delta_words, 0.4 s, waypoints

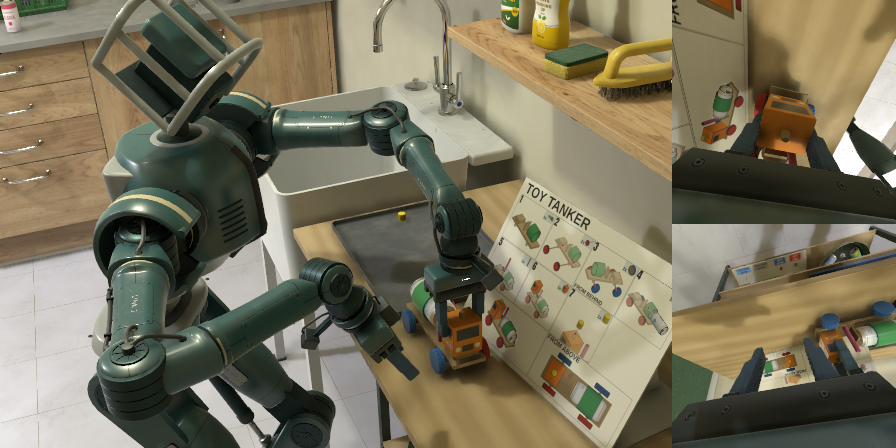R 39 861 1098, 50 85 17, -32 -1 95, 54. L 148 916 1257, 0 100 -1, -94 0 -33, 54. Base. Camera 1005, -4 49 87, 100 7 0

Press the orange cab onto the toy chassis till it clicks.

R right 0 tipaway 1 L down 6 tipaway 0 close 5 B500500500
